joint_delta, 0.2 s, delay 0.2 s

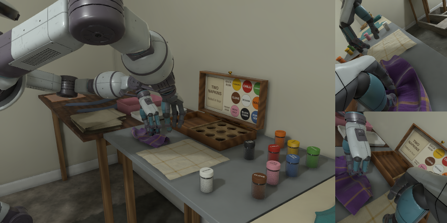R joints -14 120 26 116 79 -27 32, 698 -320 107, 0 0 -100, 91 42 0, 38, tips 21 29 153, 30 87 155, 6 87 154. L joints 97 24 -73 91 87 -63 -33, 713 -118 20, 1 -3 -100, 1 100 -3, 2, tips 23 -50 149, 29 -71 152, 6 -75 153. Torso joints 378. Base. Camera 23 -1224 497, 56 78 -28, 81 -59 -4

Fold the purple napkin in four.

R500500500500500500500501t500500500i500499500m500499500 L499505502502502498497499t499500501i500503501m500503501
